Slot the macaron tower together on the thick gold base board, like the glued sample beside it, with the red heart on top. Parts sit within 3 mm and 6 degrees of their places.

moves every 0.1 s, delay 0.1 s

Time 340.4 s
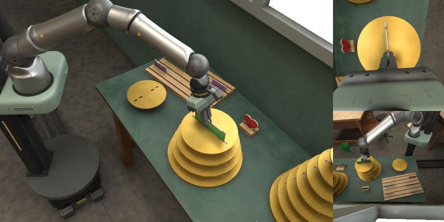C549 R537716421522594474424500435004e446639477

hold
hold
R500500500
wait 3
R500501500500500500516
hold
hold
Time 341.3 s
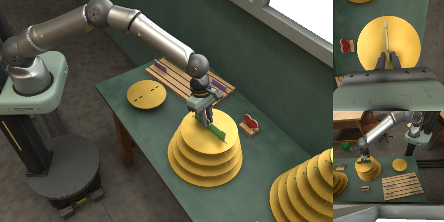C549 R537717421522594474424500435020e446639477

hold
R500497500
R500493500
R500487500
R500477500
R498473506
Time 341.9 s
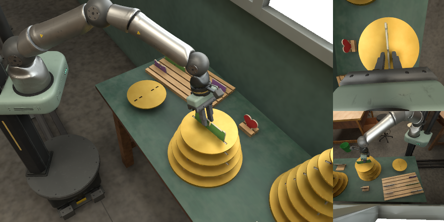C549 R537714422522594474424500435020e445637477

R495481519
R493493533499500500500
R490502544499500499500
R487507550
R487510552499499500500
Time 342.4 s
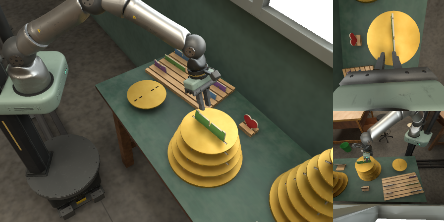C549 R534706435523593473424500435020e440629486

R488512552499499499500
R488513551499500499500
R488514551499500499500
R489516551
R489515550499499499500
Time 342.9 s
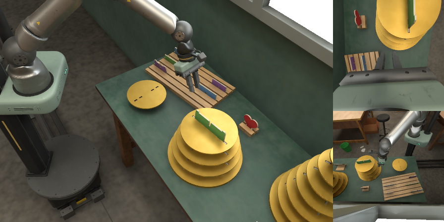C549 R527713464525593471425500434020e433623505

R490515550
R489516551499499499500e489507535
R489516551
R489516551498500499500
R489516550498500499500
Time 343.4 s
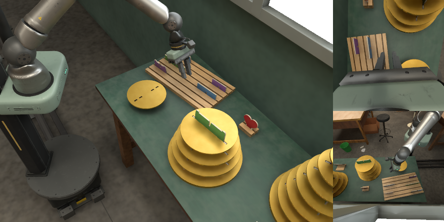C549 R522722492527592470426500433020e427626524

R489517551499499499500
R490516550499499499500
R490517550499499499500
R489517550499499499500
R489517550499499499500
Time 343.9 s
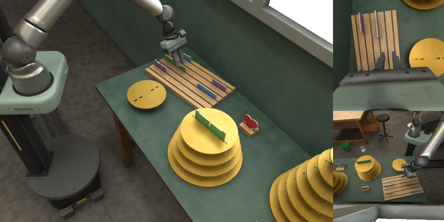C549 R516731520529590468426500432020e420633540

R490518550499499499500
R490519549499500498500
R490518545
R492517536499499499500
R495514522
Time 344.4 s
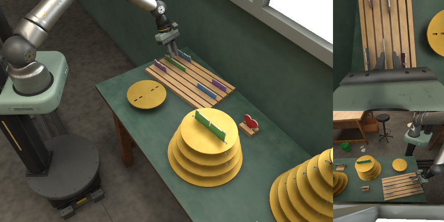C549 R511741548532588466427501432020e414645554

R498509512
R500504504
hold
hold
R500500500
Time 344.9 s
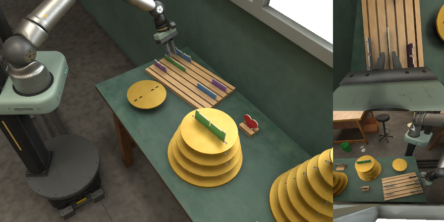C549 R509745554533588466427500431020e413650557

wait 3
R499505499
R498510498
R498518499
R499523500
R500520500
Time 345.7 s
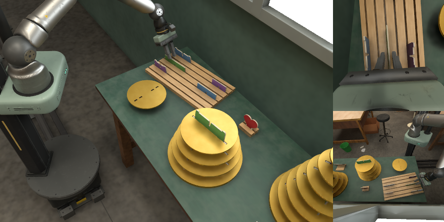C549 R509749554533588466427500431020e413652558

R500513499
R500506500
hold
hold
hold
R501500501500500501480
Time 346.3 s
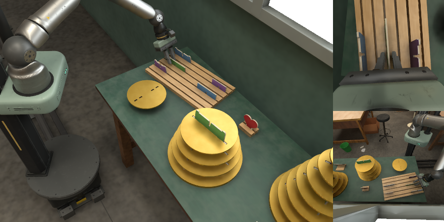C549 R509756554533588466427500431020e415656558

R502500502
R502500502500500500500
hold
hold
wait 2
R500494501
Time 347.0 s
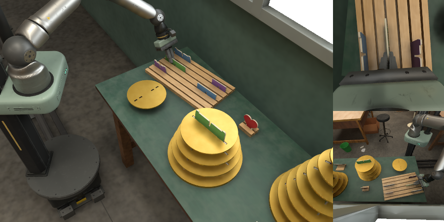C549 R509756554532588466427500431004e415656558

R500486499
R501474494500498500500
R503465486500495500500
R504463474500492500500
R506465465500489500500
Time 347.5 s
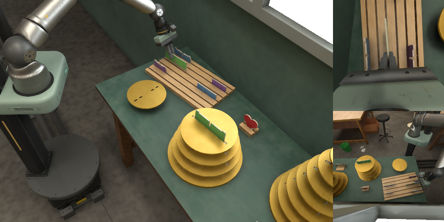C549 R510745551533588467430500429004e414648556

R507468460500488500500
R507471457500487500500
R507474456500486500500
R508475455500486500500
R508476455500486500500
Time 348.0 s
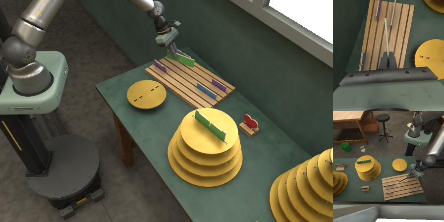C549 R513728529541588476449500414004e414626539

R508477455500486500500
R508478454500486500500
R509478454500486500500
R509479454500485500500
R509479454500485500500
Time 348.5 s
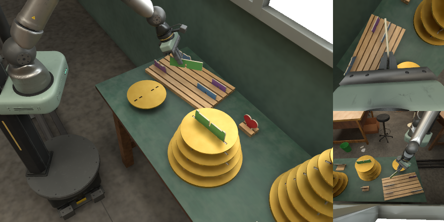C549 R517715504546588488474500403004e417610512

R509479454500485500500
R509479454500486500500
R509480453500486500500
R509481453500485500500
R510481453500485500500e501504460
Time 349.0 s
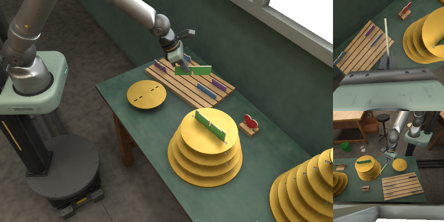C549 R522704478547588501502500400004e417605483

R510482453500485500500
R510483452500485500500
R510484451500485500500
R511485452500485500500
R511487452500485500500
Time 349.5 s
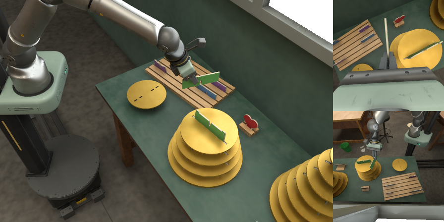C549 R527694452545588515531500405004e418610461

R511491451500484500500
R511496451500484499500
R511500455500486499500
R510502460500488500500
R507504473500491500500
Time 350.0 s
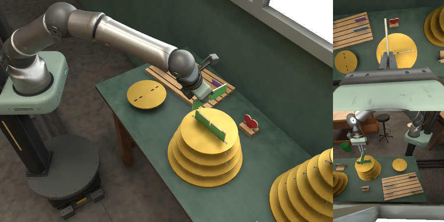C549 R533690425538588527558500418004e427627443

R504505484500495500500
R502502494
hold
R500500500
hold
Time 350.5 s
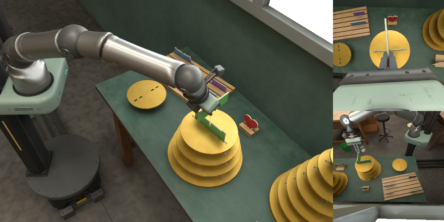C549 R535691417535588531565500424004e432638438

hold
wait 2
R500505500
R500511500
R500519500499500499500
R500524500
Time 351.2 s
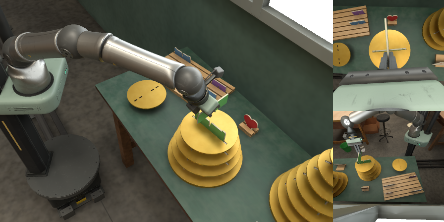C549 R535694416535588531565500424004e432638437

R500522500
R501519499
R500516500
R500514500
R500513500
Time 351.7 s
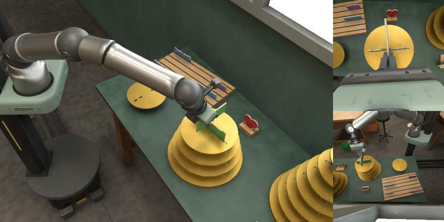C549 R535705416536588530565499424004e432640436

R500515499
R500515500
R500515500
R500513500
R500511500
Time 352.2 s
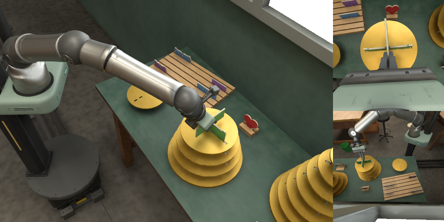C549 R535713416537588530565499424004e433642435

R500508500
R500507500
R500506500
R500506500
R500507500500499501500
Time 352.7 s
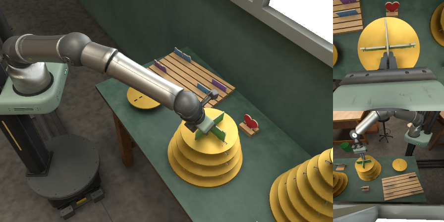C549 R535716416537588530565499424004e433643435

hold
hold
R501501500500500500500
hold
hold
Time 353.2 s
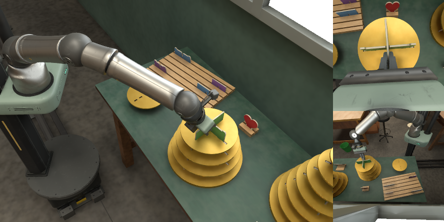C549 R535716416536588530565499424004e433643434

hold
R500500500
hold
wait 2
R500500500500500500540
R500500500500500500540
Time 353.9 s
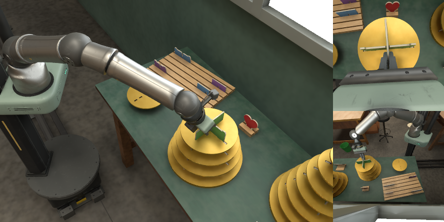C549 R535716416536588530565499424004e433643435

R500500500500500500540
R501500500500500500516
hold
R500500500
hold
R500498500
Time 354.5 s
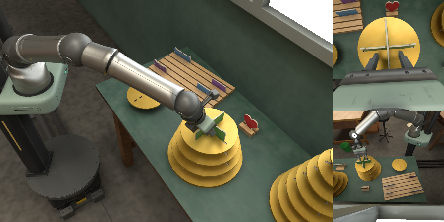C549 R535716416536588530565499424058e433643435

R500494500
R500485501
R499474501
R491474506503500503500
R479484514508501507500
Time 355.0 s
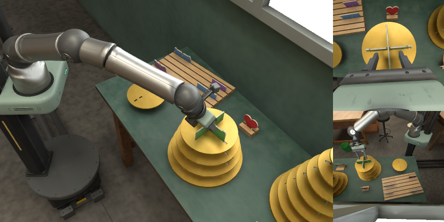C549 R533707418535589531565501424058e432639436

R466494523513501511500
R456501530517501515500
R452506532520502517500
R452510533520502517500
R455515532520502517500
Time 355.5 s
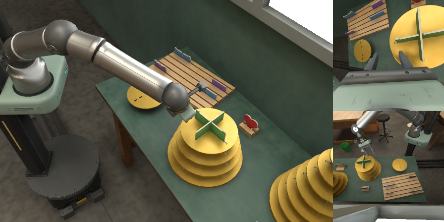C549 R513707432516582555558537427058e425632434

R459519531521502518500
R463524528522502518500
R467528525521502518500
R472534522521502518500
R478539519521502518500
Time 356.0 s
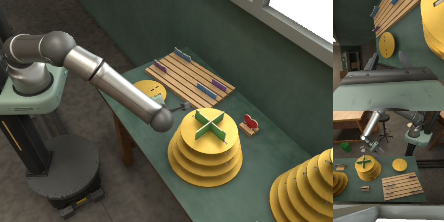C549 R492719447495556583536578449058e423636427

R482542518520502518500
R485543520520502517500
R487539524518502514500
R488533527514501512500
R491522526508501508500
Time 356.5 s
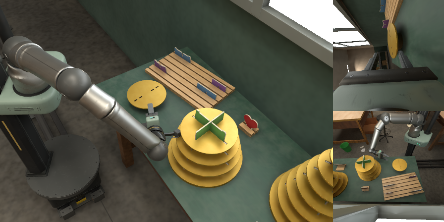C549 R483742459487519597507598482058e429664419

R495512520503501503500
R497504511501500501500
R499501504
hold
hold
hold
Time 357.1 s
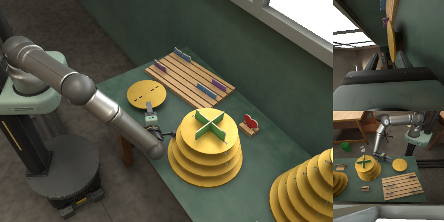C549 R481746467487513598501599487058e431670420

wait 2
R500501504
R499502509
R498502515
R498502518500500499500
R498502516
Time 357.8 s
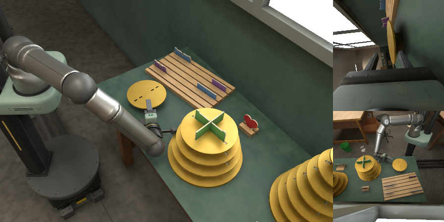C549 R481747472487513598502599487058e432669421

R498501511
R499501506
hold
hold
hold
R500500499500500500460
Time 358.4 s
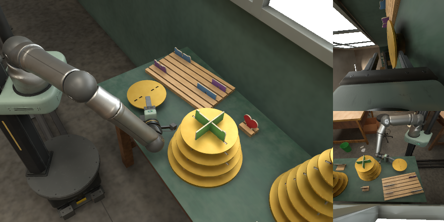C549 R480748476487513598502599487058e433668422

R500500500500500500460
R500500500500500500460
R500500500500500500480
hold
hold
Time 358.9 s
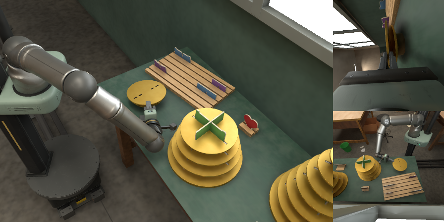C549 R480748476487513598502599487005e433668421

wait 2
R501494499500501500500
R502487496500502500500
R504477489500506500500
R507469482501511500500
R510463474502516499500
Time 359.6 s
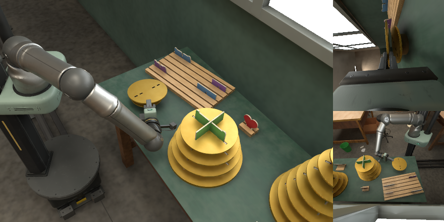C549 R481742473491514599502599487005e430663420

R513461470503518498500
R514460468502520498500
R515460467502521499500
R515461467503523499500
R517463467503524499500
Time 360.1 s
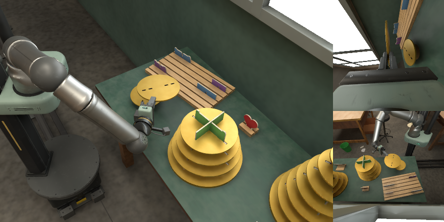C549 R488721457527511596500599489005e414646413

R518468467502524498500e475475499
R520473468502525498500
R521478469503525498500
R521483470502525498500
R523490472502525498500
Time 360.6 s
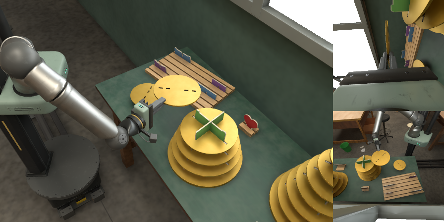C549 R499704439568505573499600494005e400634412

R524496473502525498500
R526501474503524498500
R526504475503524498500
R526506477502523499500
R523507482501520499500
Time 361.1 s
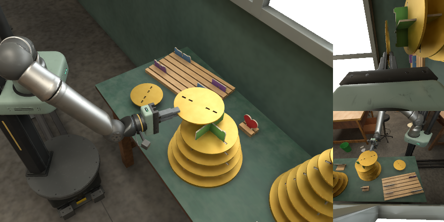C549 R512702423594501533500600499005e397634410

R516509489501513499500
R508510494500506499500
R503506498
R501502501500501500500
hold
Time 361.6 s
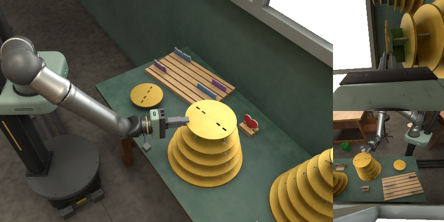C549 R519706417599500512500600500005e402638410

hold
hold
R500500500
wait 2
R500500500500500499500
hold
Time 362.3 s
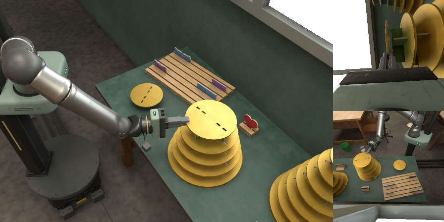C549 R519706417599500512500600500005e402638410

hold
R501501500501499499500
R501503500501499498500
R501504500501500498500
R500505501
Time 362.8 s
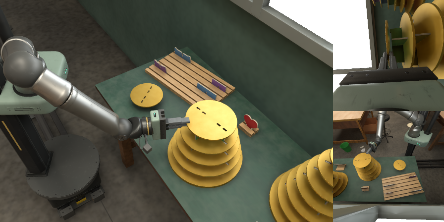C549 R519707417599498512502600501005e402639409

R500505500
R500504499500500500500
R500503500500500502500
R500502500
R500502500499500502500
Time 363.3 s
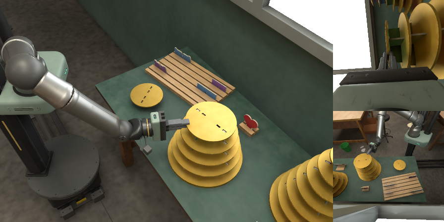C549 R519709417599499512501600501005e403641409

R500502500500500503500
R500502500500500503500
R500502500500500503500
hold
hold
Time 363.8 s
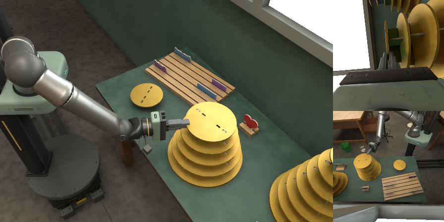C549 R519710417599502512498600500005e403640409

hold
hold
hold
R500500500500500500500
hold
hold
hold
R500500500500500500515
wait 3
R498501500500500501500
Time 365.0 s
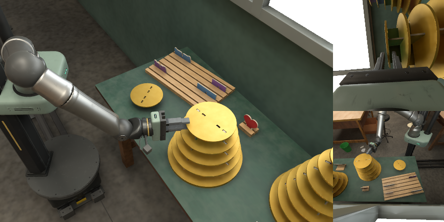C549 R519710417599501512498600500020e403640409

R492502499500500502500
R485502500500499502500
R482502505501497502500
R484504516503493504500
R490507533506486507500
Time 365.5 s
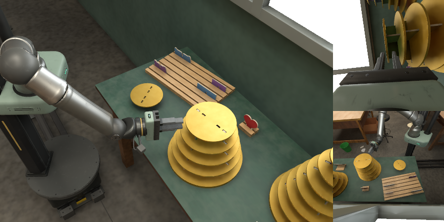C549 R513711419599505516495600502020e400637409

R496508547508481509500
R500509554508479511500e510501505
R502510557508478512500
R502511557507478513500
R501511558504478515500
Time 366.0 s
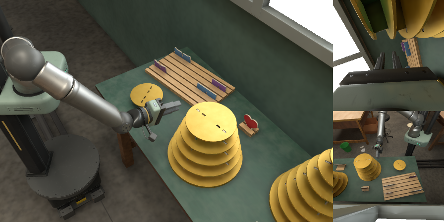C549 R512716447584518552473596510020e404636412

R500511557501479516500
R500512556498480516500
R500512555496480517500
R500511554493481517500
R500512553490482517500
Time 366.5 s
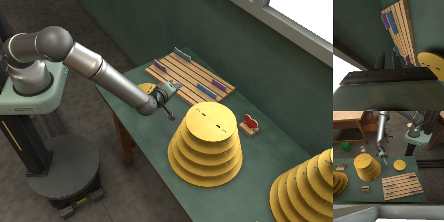C549 R513722478548540578444582492020e421633428

R500512552488484517500
R500512551485486515500
R500512551482488514500
R501513550480490512500
R502513549478492510500
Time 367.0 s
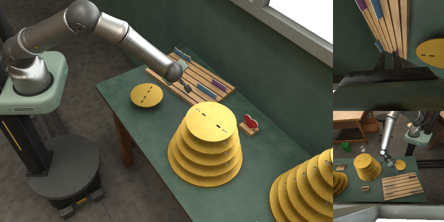C549 R513729506510570570430555455020e437630458

R503512549476493508500
R503511549476495505500
R504512548476498501500
R505511547476499498500
R507510548476501495500
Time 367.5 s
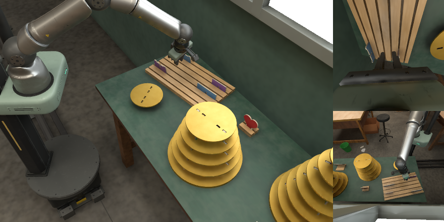C549 R515736533497594533431521431020e442633495

R508511547476503492500
R508510547477503488500
R508510546479504486500
R507510542480504487500
R506511535483503489500
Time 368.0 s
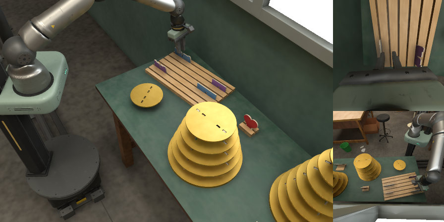C549 R520741559515598489429504430020e435645531

R504511522490502493500
R502509510495501496500
hold
hold
hold
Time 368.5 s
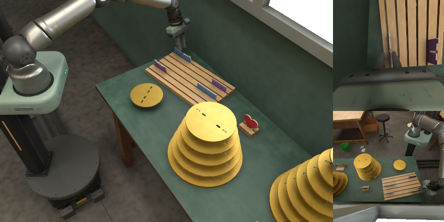C549 R522745567524594475427500431020e431659544

hold
hold
R500500500
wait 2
R498504499
R497509498
R497516499
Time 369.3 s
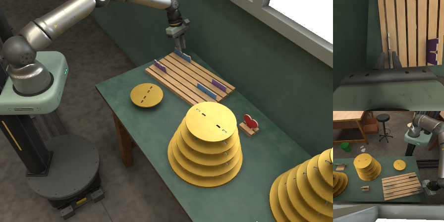C549 R521746567524594475427500431020e431659544

R498521499
R499518499
R500512500
hold
R500502500
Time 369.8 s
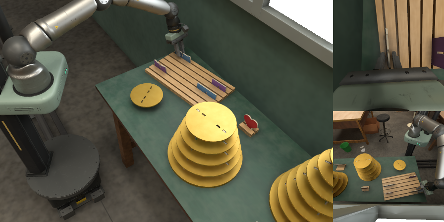C549 R521755566524594475427500431020e432663545

hold
hold
R500500501500500501480
R501500501
R502500501
R503500502
